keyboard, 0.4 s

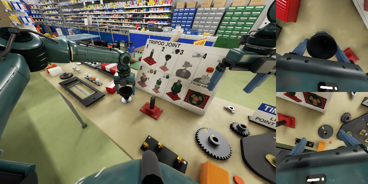R 316 189 254, 0 100 0, 99 0 -11, 110. L -74 358 435, -1 100 0, 99 1 -11, 85. Base. Camera 421, 0 63 77, 100 0 0

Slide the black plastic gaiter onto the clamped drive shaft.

L> d40 r73 s23 e7 x4
